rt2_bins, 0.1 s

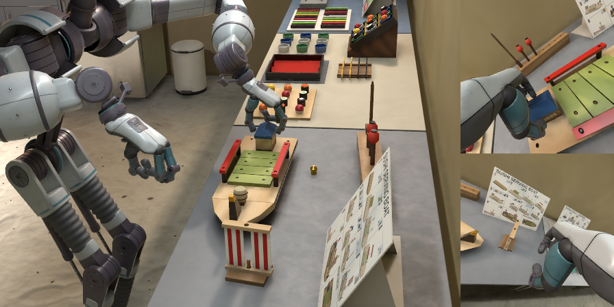R 528 -465 283, 1 0 -100, 98 -21 1, 16, tips 24 32 133, 26 84 135, 9 54 93. L 592 194 124, -3 -1 -100, -100 -9 3, 40, tips 22 -16 147, 22 -100 148, 9 -54 92. Base. Camera 1179 -1624 1000, -33 83 -45, 94 34 -6

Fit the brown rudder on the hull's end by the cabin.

0 128 128 128 128 128 128 221 128 128 128 128 128 128 128 128 128 128 128 130 128 128 128 168 128 128 128 128 128 128 128 128 128 128 128 128
